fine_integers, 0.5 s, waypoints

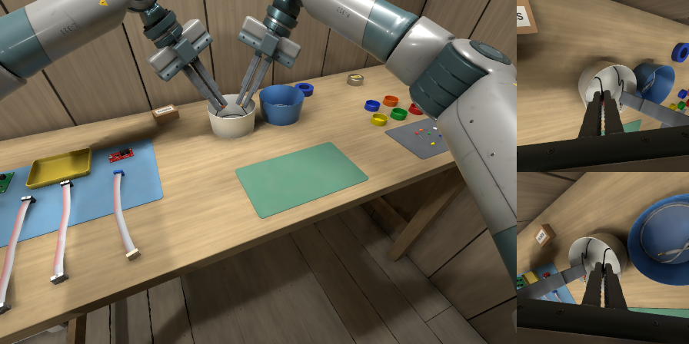R 691 37 72, -15 44 -88, -19 -89 -41, 6. L 676 94 72, 8 -46 -88, 58 -69 42, 6. Base. Head 0 44. Camera 138 1 367, 72 0 -70, 0 -100 0
69108,3686,7183,-26752,2073,2665,605,67637,9428,7236,25156,8449,-969,605,0,0,0,-8,7690

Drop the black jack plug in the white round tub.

69108,3686,6583,-26672,2192,2534,45,67637,9428,6636,25071,8528,-773,50,-5,3,0,-12,7663
